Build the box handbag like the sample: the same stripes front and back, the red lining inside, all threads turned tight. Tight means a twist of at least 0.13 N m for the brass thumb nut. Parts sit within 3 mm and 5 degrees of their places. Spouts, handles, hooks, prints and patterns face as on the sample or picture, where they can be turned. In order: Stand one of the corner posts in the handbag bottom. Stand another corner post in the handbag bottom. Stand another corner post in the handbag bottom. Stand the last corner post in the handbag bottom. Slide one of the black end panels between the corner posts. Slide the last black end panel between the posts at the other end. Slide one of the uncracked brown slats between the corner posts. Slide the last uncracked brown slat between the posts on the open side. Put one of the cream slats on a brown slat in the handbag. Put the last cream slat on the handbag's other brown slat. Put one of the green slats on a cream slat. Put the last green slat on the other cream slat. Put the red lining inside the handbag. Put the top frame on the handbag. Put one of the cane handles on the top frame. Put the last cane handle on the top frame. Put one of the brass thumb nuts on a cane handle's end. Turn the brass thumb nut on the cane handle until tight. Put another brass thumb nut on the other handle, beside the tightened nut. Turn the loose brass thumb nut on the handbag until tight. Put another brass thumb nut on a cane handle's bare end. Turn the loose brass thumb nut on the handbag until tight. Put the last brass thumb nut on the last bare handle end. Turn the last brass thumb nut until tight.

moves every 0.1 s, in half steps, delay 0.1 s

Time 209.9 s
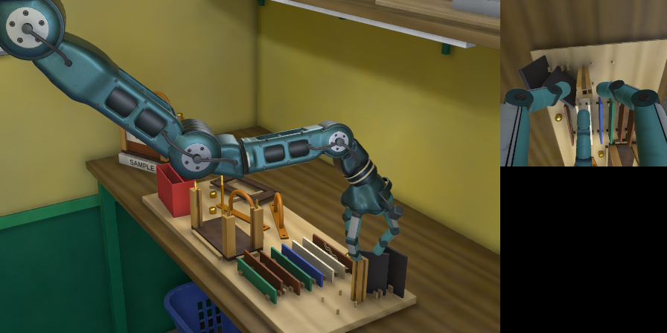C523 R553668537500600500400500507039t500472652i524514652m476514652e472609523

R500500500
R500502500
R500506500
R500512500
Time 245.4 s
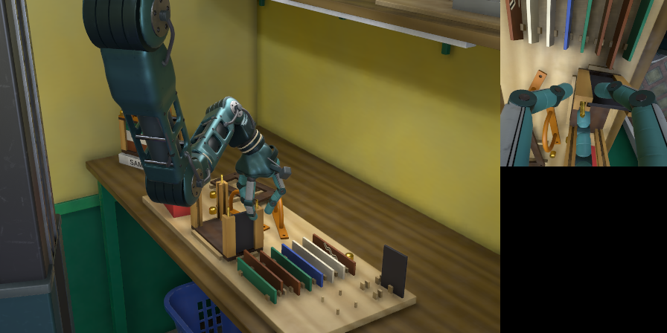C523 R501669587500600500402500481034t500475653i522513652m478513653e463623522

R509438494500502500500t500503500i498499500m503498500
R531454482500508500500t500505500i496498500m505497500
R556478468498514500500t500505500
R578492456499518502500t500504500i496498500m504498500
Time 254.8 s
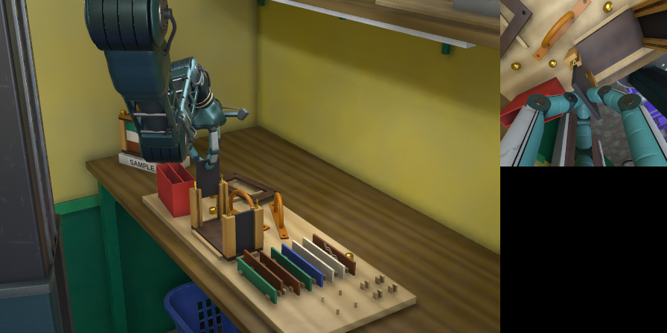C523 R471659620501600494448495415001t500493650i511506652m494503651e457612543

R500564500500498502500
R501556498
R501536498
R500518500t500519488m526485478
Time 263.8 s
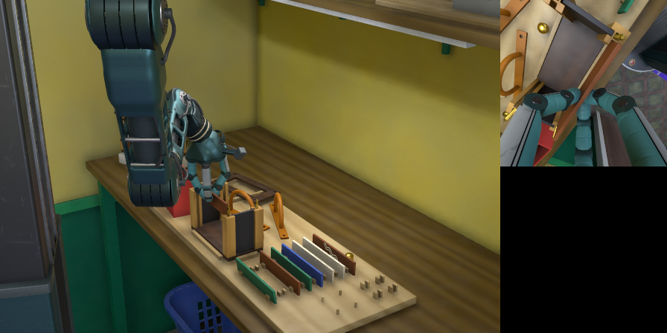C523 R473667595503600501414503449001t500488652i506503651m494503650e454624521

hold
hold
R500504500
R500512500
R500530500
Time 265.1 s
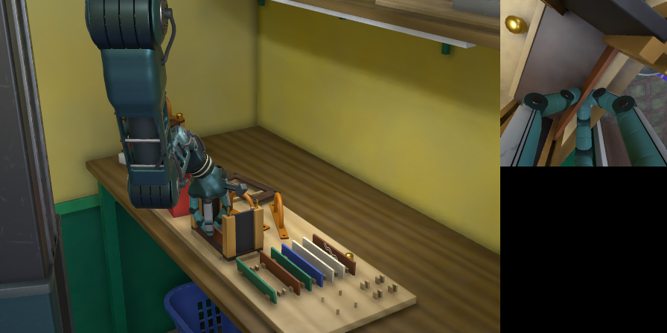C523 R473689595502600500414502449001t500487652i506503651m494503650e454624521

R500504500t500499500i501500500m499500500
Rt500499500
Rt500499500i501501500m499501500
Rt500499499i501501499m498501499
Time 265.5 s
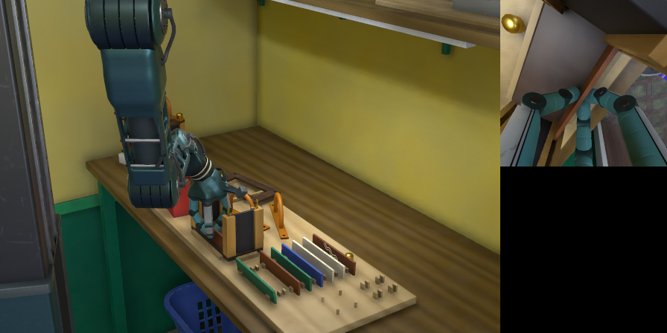C523 R473690595502600500414502449005t500485653i507504652m492504650e454624521

Rt500497499i503502499m496502499
Rt500497499i504502499m496502500
Ri503502500m498501501
R500498500t500500501i505503501m498501502
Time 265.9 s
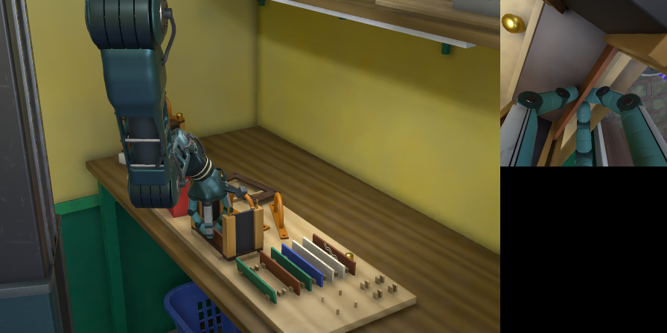C523 R473690595502600500414502449012t500482652i510506651m489506649e454624521

R500488500m497502502
R500474500
R500446500i502501501m497502501
R501420498t500501500m498501501
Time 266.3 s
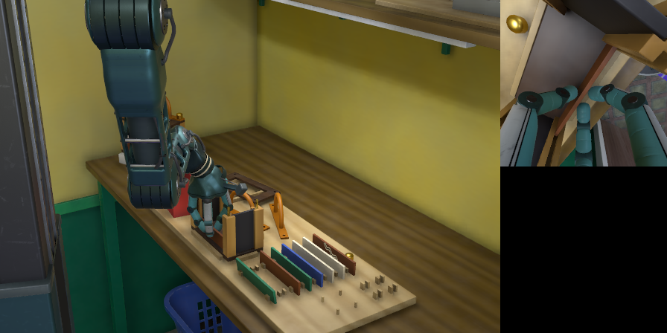C523 R473686595502600500414502449017t500482653i514508652m486508651e454624520

R508406492t500504498i496498498m503498499
R518406481t500501500i499500500m500500501
R535416467
R550432451500500498500
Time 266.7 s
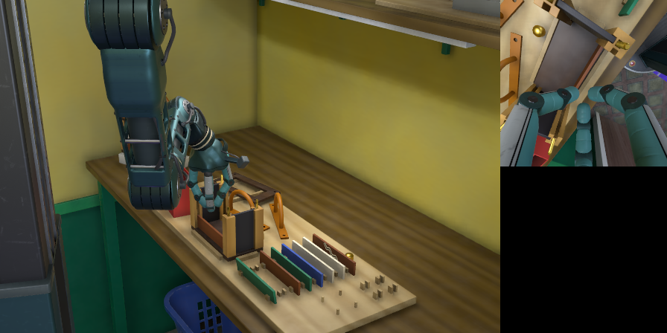C523 R476666593502600501414502449015t500484652i513508652m486508652e456625519

R561458439
R567482432501500498500
R571504429
R569520431501500498500
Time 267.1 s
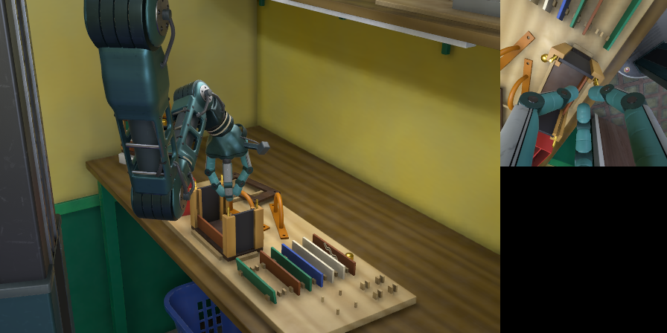C523 R490658579504600502414504449016t500483653i514508652m486508653e458627509

R565540437
R560556442501500498500
R554566445
R551570448501502498500
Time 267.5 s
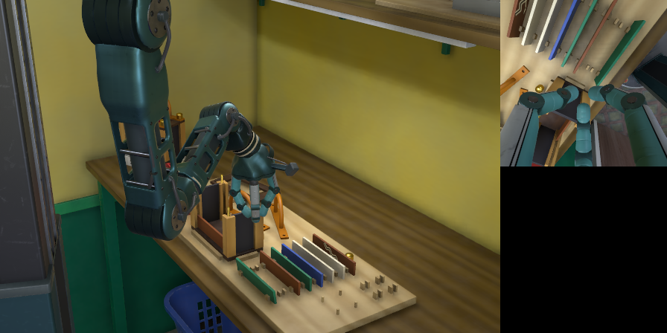C523 R503668566504600503414505449016t500483653i514508652m486508653e456629498

R541572459
R530570470501500498500
R517550484
R507528494
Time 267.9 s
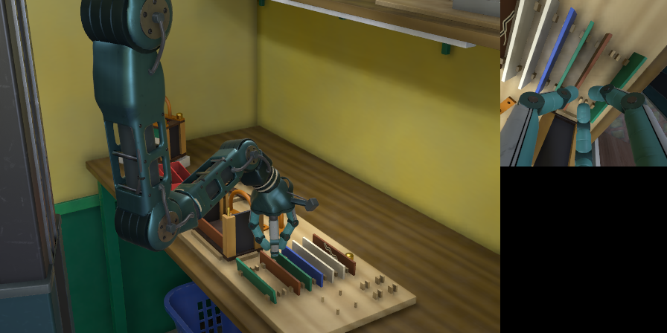C523 R511683558505600503414506449016t500483653i514508652m486508653e454629494

R502510500
R500504500
hold
hold
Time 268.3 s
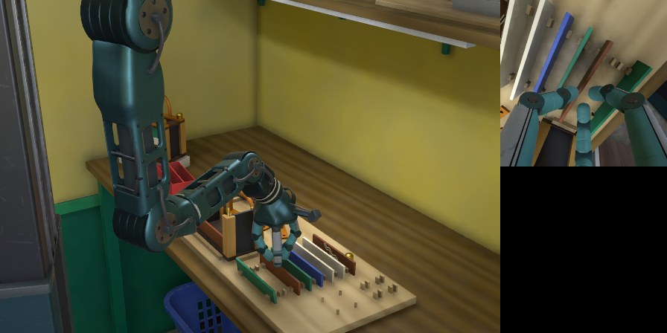C523 R512685558506600504414507449016t500483653i514508652m486508653e454629493

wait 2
R500506500
R502514501
R502528501
R502536500t500503500i498499500m503498500
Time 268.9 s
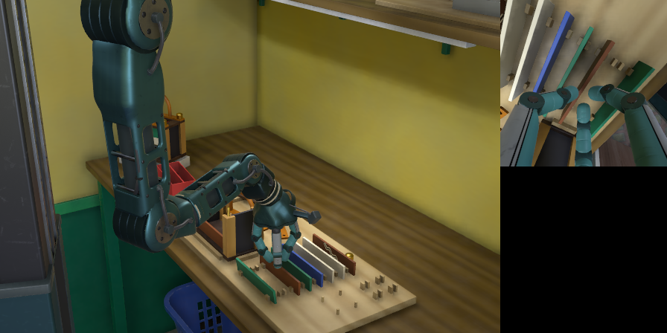C523 R512687558506600504414507449016t500483653i514508652m486508653e454629494

R500530500t500505500i496498500m505497500
R500520500t500505500
R498510499t500506500i496498500m505497500
Rt500500499i501500500m505497499
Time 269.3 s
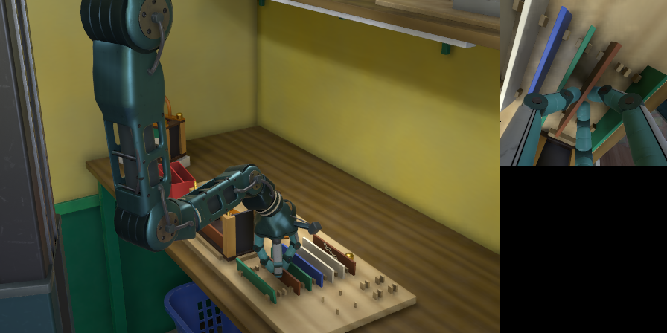C523 R512693558506600504414507449009t500487653i511507652m489506653e455629494

Rm506497499
Rt500508497i493496497m508496496
Rt500520491i480488487m520488485
Rt500529483i469482476m531482473
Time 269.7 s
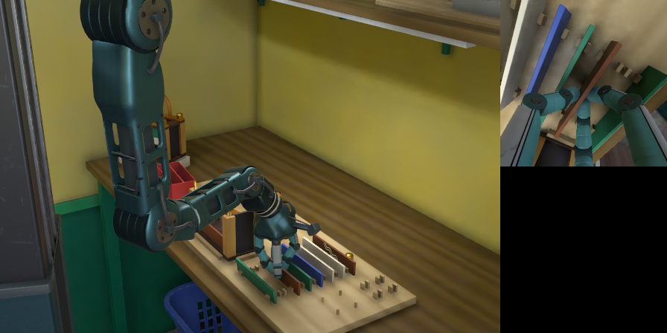C523 R512693558506600504414507449005t500487653i509505652m492505653e454629494

Rt500531479i469482471m533481468
Rt500531479i470483473m532481470
R500498500
R500488500i470483473
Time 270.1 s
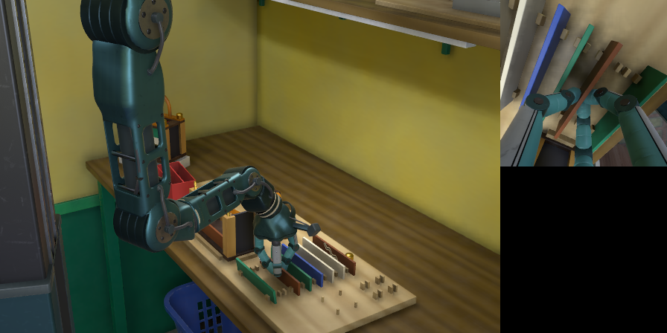C523 R512693558506600504414507449001t500488653i506504650m494504652e454629494

R500474500
R500444500
R500416502
R499400504
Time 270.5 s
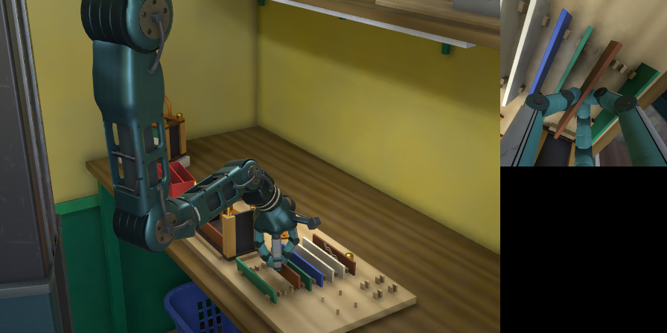C523 R512684558506600504414507449001t500488653i506504650m494504652e454629493

R495398512
R486404528
R479414547
R472422561
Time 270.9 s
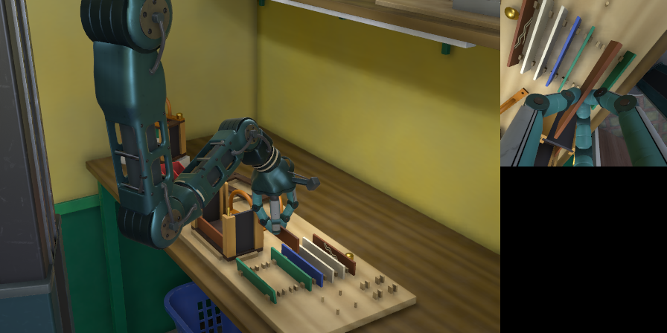C523 R510663562506600504414507449001t500488653i506504650m494504652e458629500

R467432568
R462450580
R458468587
R457484591
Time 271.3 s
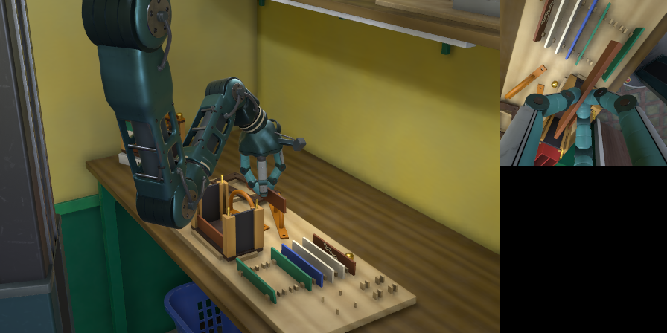C523 R502650577506600504414507449001t500488653i506504650m494504652e462626515

R455498594
R457512591
R459526584
R468540564
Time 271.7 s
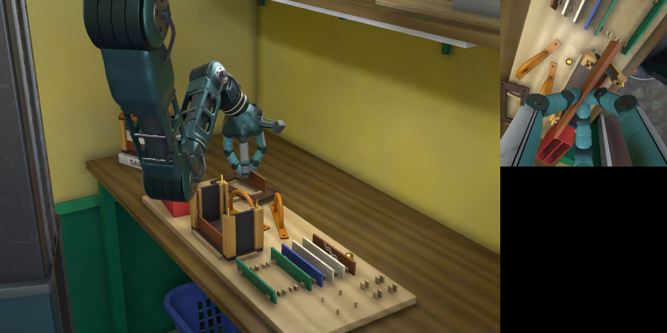C523 R493651597506600503414506449001t500488653i506504650m494504652e461621529

R480546542
R490536519
R499522504
hold
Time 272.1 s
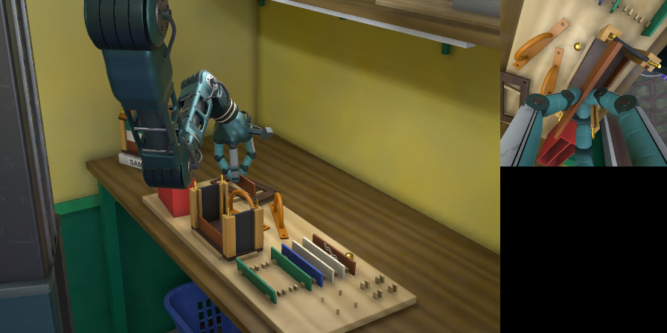C523 R489659605506600503414506449001t500488653i506504650m494504652e460620531

R501504498
hold
R500500500
hold
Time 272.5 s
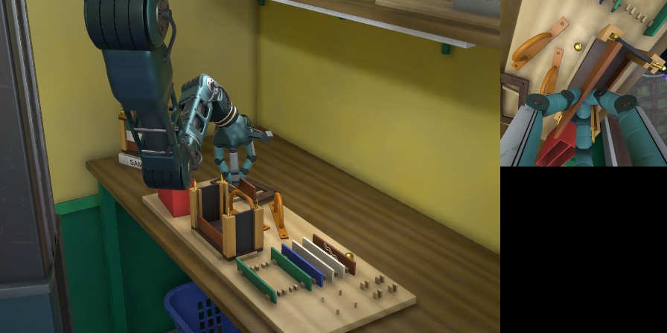C523 R489660605506600503414507449001t500488653i506504650m494504652e460620531

R500502502499500502500
R502506501495498505500
R502510500
R502512500
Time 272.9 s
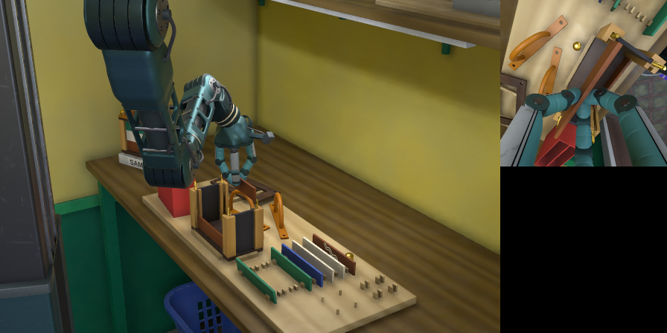C523 R489661605503600501414503448001t500488653i506504650m494504652e461619532

R500510500
R500508500
R500510500
R500510500
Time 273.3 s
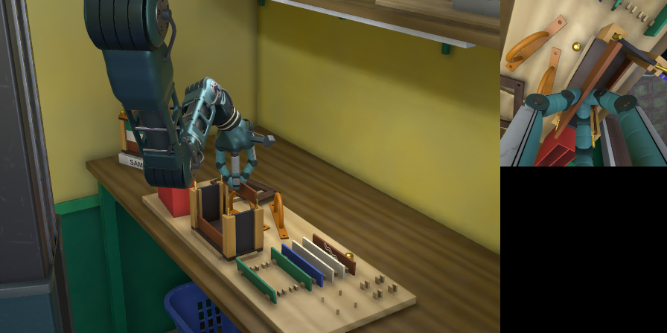C523 R489663605503600501414503448001t500488653i506504650m494504652e461619532

R500510500
R500510500
R500510498
R500510498
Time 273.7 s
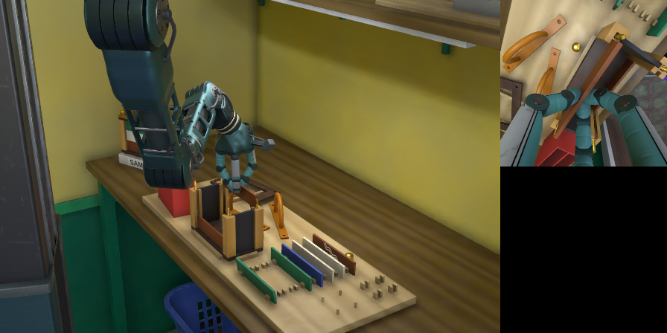C523 R489666605503600501414503448001t500488653i506504650m494504652e460620531

hold
hold
hold
R500504500
R500512500
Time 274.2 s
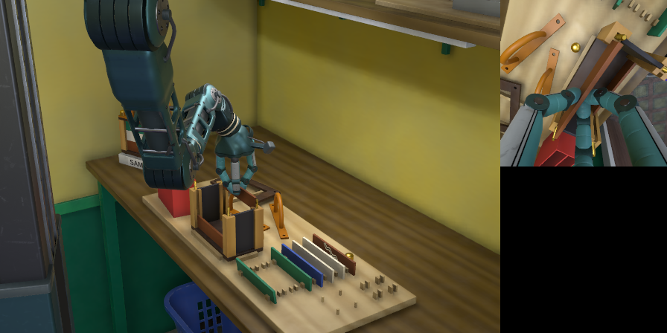C523 R489666605503600501414503448001t500488653i506504650m494504652e460620531

R500532500
R500550500
R500562500
R500566500
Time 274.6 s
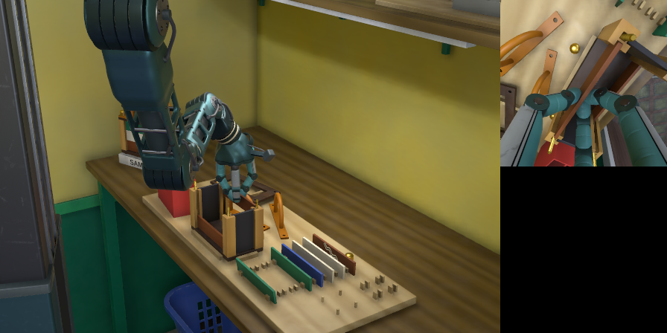C523 R489675605503600501414503448001t500488653i506504650m494504652e460620530

R500564500
R500556500500502502500
R500536500
R500518500t500524486i476486481m525485479
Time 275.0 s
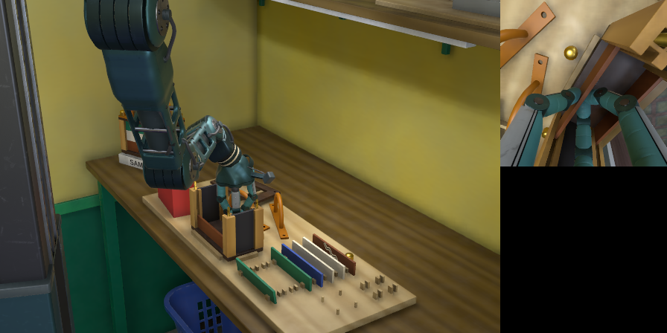C523 R489688605502600501414502449001t500488653i506504650m494504652e461619532

R500506500t500509496i491495495m510494494
R500502500t500499500i501500500m499500500
Rt500499500
Rt500499499i501501499m499501499
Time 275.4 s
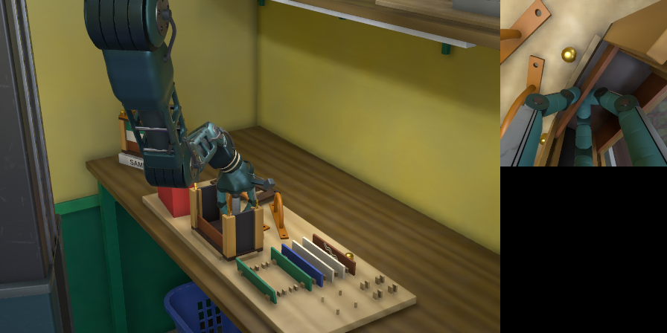C523 R489689605502600501414503449005t500486654i508504651m492504652e461619532

Rt500499499i502501499m499501499
Rt500496499i505503500m494504500
Rt500495499i508504501m492505500
R500500500t500497500i506503502m493504501
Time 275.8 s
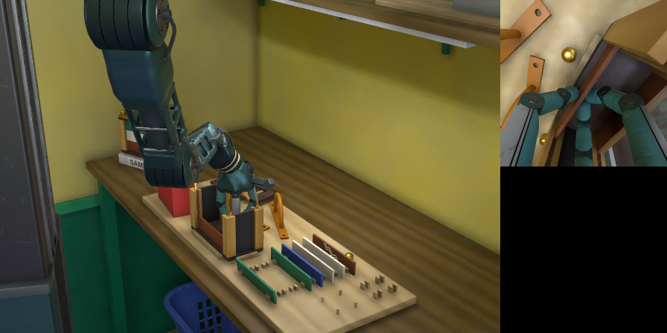C523 R489689605502600501414503449015t500481652i512507651m487507652e461619532

R500498500t500501500m497502501
R500488500
R500474500t500501500
R500446500
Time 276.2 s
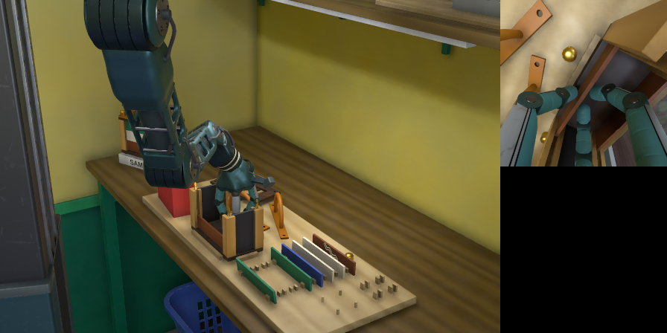C523 R489686605502600501414503449019t500482652i515509652m484509653e461619531

R501418498t500501500i499499500m502499500
R508404492t500504498i496498498m505497497
R520406483500500500500t500501500i499499500m501499500
R539418468500500498500
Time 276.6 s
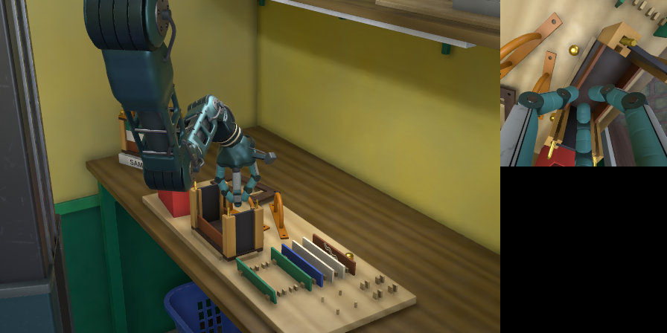C523 R491668603503600502414503449014t500484652i513508651m487507651e461620529

R554434453t500499501
R566460442500500498500
R574484434
R578504431501500498500
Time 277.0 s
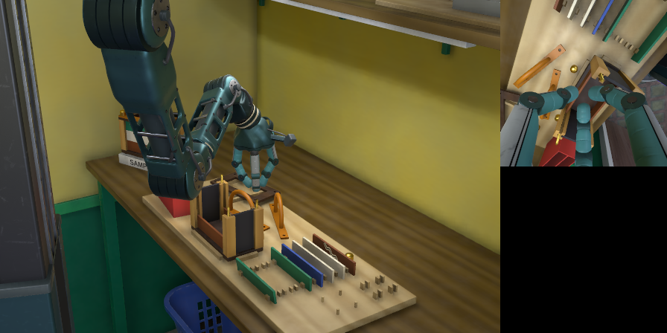C523 R505658592504600502414504449016t500483653i514508652m486508653e465623523

R576520434
R569540439
R565556445500500498500
R560566450
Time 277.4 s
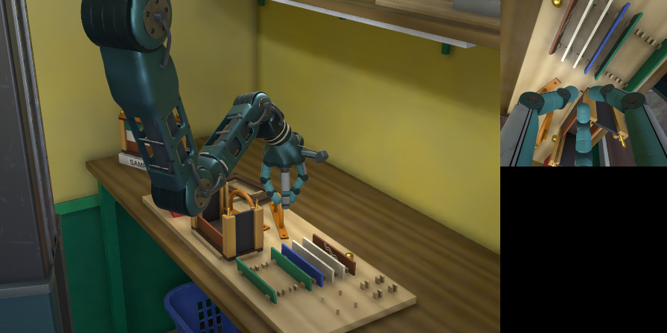C523 R520666578505600503414506449016t500483653i514508652m486508653e467625514

R554570452501500498500
R546572460
R533570469
R519552485
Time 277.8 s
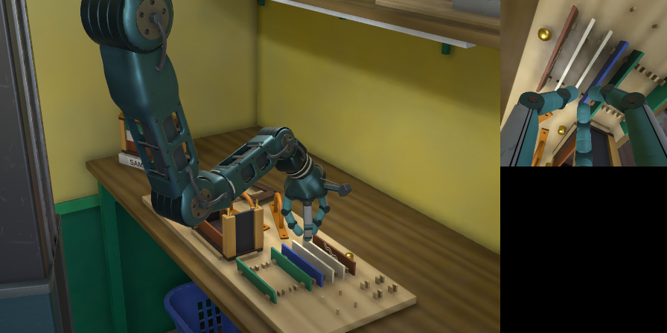C523 R530681570505600503414506449016t500483653i514508652m486508653e468626509

R505528497
R500510500
hold
R500500500
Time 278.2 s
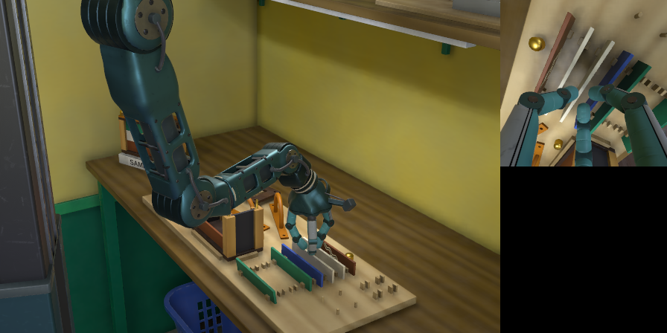C523 R531685569506600503414507449016t500483653i514508652m486508653e468626509

hold
hold
R500506500
R502516501
R502528501
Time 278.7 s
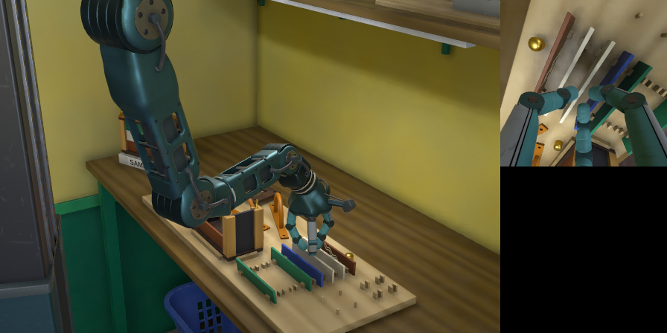C523 R531687569506600503414507449016t500483653i514508652m486508653e469626509

R502536500t500503500i498499500m503498500
R500530500t500505500i496498500m505497500
R500520500t500505500
R500510500t500505500i496498500m505497500
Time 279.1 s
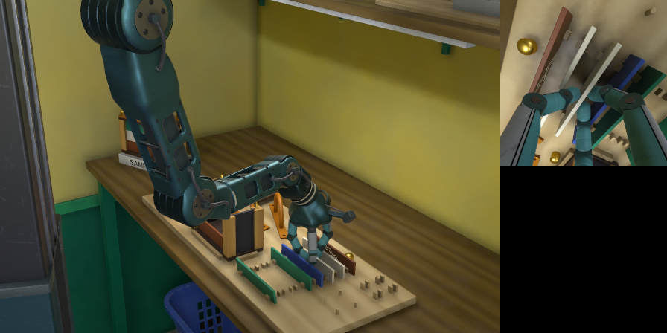C523 R531692570506600504414507449010t500487653i512507652m489506653e469626510

R497506497t500500499i496498500m505497499
Ri496497500m506497499
Rt500500499i495497500m506496499
Ri495497499
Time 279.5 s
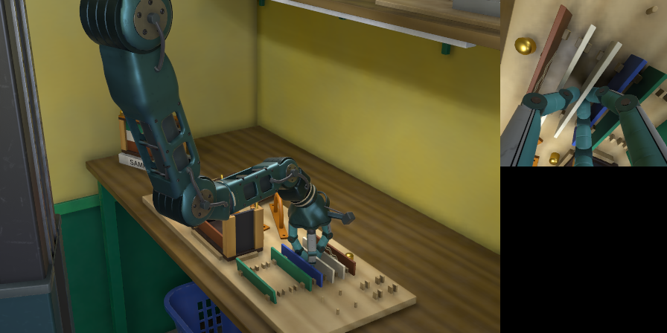C523 R531693569506600504414507449006t500485653i509505653m492505654e469626510

Rt500506497i493496495m508495495
Rt500517491i480488485m521488484
Rt500527483i469482472m532482470
Rt500529481i467481469m534481467
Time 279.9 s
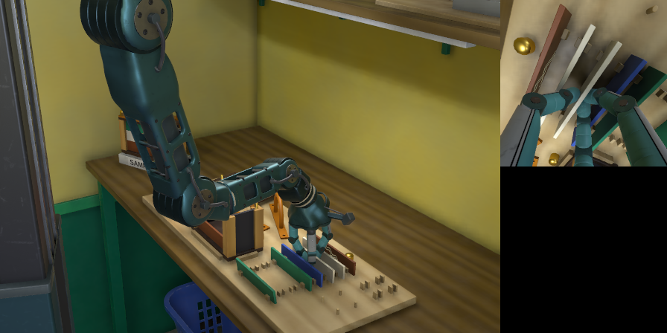C523 R531693569506600504414507449001t500487652i506503651m494503652e469626510

Rt500528482i468482470m533481468
R500494500
R500482500
R497458503
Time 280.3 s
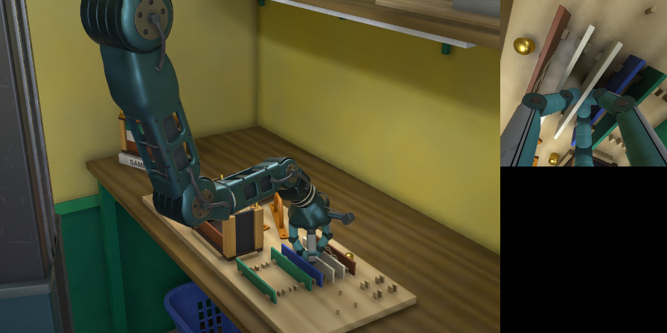C523 R531692569506600503414507449000t500487652i506503651m495503652e469626509

R491428506
R476412512
R457412519
R442418525
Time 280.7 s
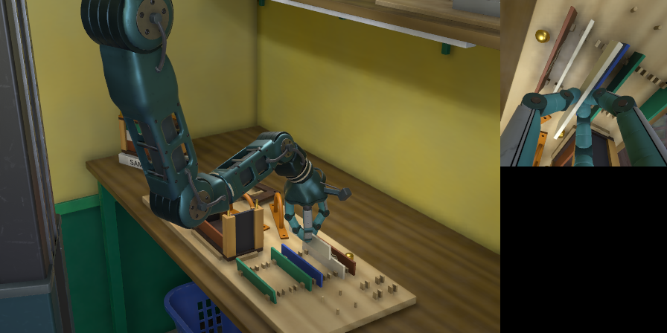C523 R526675572506600504414507449000t500487652i506503651m495503652e467626509

R435424529
R432428531
R428432534
R423446538
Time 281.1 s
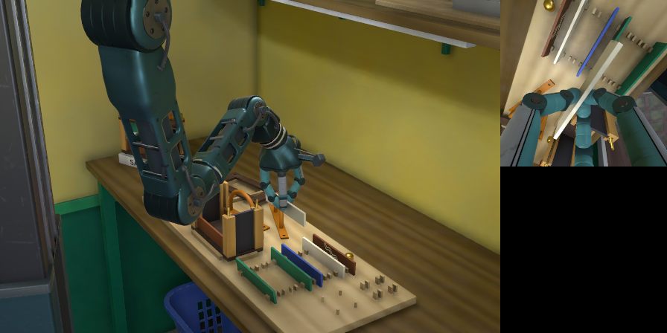C523 R511659578506600504414507449000t500487652i506503651m495503652e464626512

R414466542
R408484544498502500500
R406496544
R406500544
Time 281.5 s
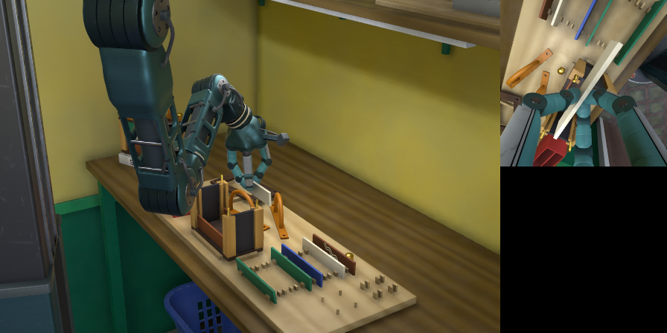C523 R492654587507600503414507450000t500487652i506503651m495503652e459625518

R406500544
R420510536
R443524527
R467530516
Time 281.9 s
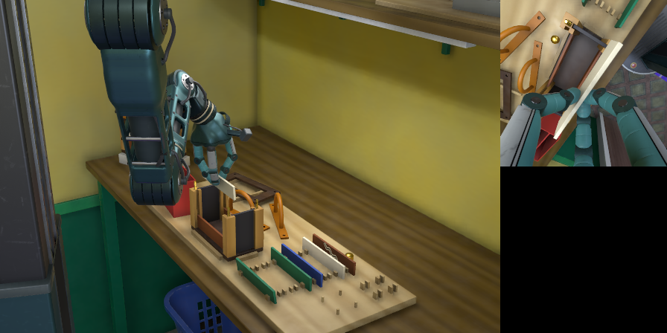C523 R475657595507600503414507450000t500487652i506503651m495503652e454624523

R485524508
R498514500
R502506500500500502500
hold
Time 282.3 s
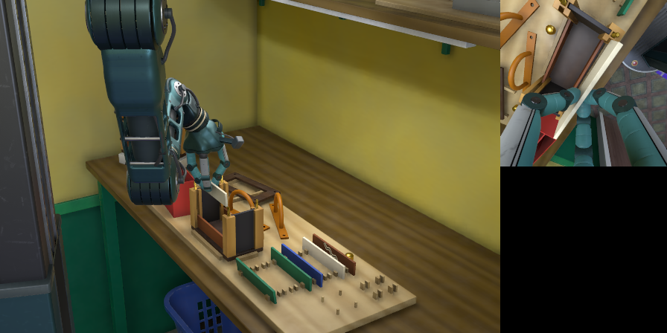C523 R473660596506600503414506450000t500487652i506503651m495503652e454624523

hold
hold
R500502498499500502500
R501506496497498505500
R501508498497496505500
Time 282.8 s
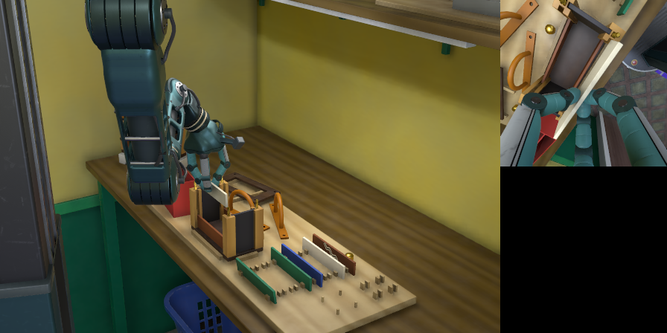C523 R473660596504600502414505450000t500487652i506503651m495503652e454624523

R501510498
R500510500
R500510500
R500510500
